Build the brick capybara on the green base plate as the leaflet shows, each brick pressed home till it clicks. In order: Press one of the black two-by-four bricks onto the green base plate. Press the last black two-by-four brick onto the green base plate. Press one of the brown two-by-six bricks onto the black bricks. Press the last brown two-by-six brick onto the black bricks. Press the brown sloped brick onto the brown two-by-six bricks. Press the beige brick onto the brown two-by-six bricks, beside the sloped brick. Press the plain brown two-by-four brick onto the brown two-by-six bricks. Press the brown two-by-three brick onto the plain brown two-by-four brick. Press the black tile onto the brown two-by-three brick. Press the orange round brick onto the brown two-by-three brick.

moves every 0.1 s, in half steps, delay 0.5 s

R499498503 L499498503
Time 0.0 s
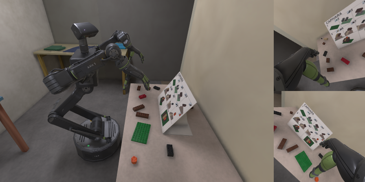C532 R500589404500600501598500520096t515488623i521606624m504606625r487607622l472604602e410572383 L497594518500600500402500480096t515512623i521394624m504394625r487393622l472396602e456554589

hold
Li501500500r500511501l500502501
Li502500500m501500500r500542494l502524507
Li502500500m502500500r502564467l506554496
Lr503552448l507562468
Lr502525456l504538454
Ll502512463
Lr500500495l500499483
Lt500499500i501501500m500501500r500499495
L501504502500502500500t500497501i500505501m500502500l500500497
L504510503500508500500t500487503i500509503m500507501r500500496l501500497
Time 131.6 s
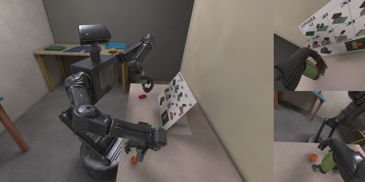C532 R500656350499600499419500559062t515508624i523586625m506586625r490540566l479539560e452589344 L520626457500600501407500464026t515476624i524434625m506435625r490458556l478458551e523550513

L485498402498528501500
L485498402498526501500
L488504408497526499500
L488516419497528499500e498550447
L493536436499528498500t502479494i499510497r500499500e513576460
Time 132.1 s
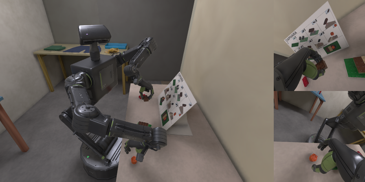C532 R500656350499600499419500559062t515508624i523586625m506586625r490540566l479539560e452589344 L517626431500600501401500486026t515476624i524434625m506435625r490458556l478458551e522553495

L496556455499526498500e520588472
L497566477497520499500e521590485
L498566492498512501500e519586493
L500554500e514576497
L499534503e508552498
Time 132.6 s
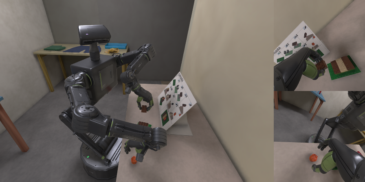C532 R500656350499600499419500559062t515508624i523586625m506586625r490540566l479539560e452589344 L513630405500600501401500515026t515476624i524434625m506435625r490458556l478458551e519564476

L499514503e501522497
L499504503e499506498
Le500504500
hold
hold
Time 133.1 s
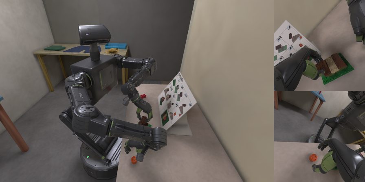C532 R500656350499600499419500559062t515508624i523586625m506586625r490540566l479539560e452589344 L512644401499600500403499525026t515476624i524434625m507435625r490457556l478458551e523582474

hold
hold
L500496504
hold
L500498504
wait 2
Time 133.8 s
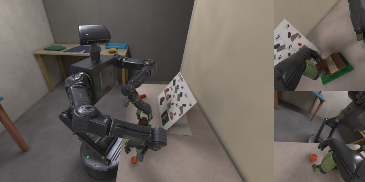C532 R500656350499600499419499559062t515508624i523586625m506586625r490540566l479539560e452589344 L512646401499600500403499525026t515476624i524434625m507435625r490457556l478458551e524585474

L497500504499502498500t503479494e500508500
L498502505e504520504
L498504505500502500500e504522503
L501504502e504522503
L499508503e502526499
L499504503e502520499
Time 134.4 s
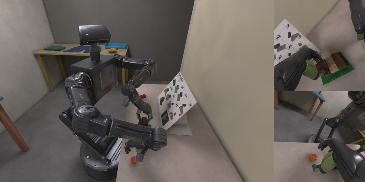C532 R500656350499600499419500559062t515508624i523586625m506586625r490540566l479539560e452589344 L512646401500600500403500525026t515476624i524434625m507435625r490457556l478458551e524586475

L497504504
hold
hold
hold
L499504503t502475492i498511496m499512495
